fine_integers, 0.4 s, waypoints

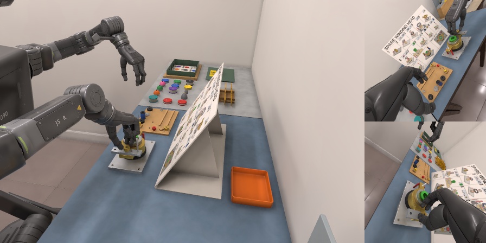R 463 -73 86, 13 -3 -99, 46 89 3, 16, tips 20 34 123, 24 65 126, 6 66 125, -10 40 64, -21 40 58. L 433 275 162, 0 0 -100, -81 58 0, 61, tips 15 -9 124, 24 -85 126, 6 -85 125, -10 -40 66, -21 -40 59. Base. Camera 619 -703 533, 2 87 -50, 100 -1 3
46321,-7252,8638,7114,29174,-25,1619,1994,3420,12318,2362,6520,12590,615,6558,12537,-983,3975,6383,-2104,3953,5780,43329,27492,16184,-14373,27900,-5,6090,1545,-903,12439,2430,-8509,12558,624,-8477,12535,-969,-3992,6621,-2094,-3951,5925,0,0,0

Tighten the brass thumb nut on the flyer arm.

46465,-7501,8387,7097,29203,-68,2470,1446,2662,12450,2365,6585,12496,614,6631,12544,-985,4036,6543,-2074,3962,5841,43442,27391,16148,-14373,27905,20,6091,1539,-930,12439,2426,-8540,12551,626,-8484,12532,-972,-4010,6561,-2160,-3954,5860,6,-5,0
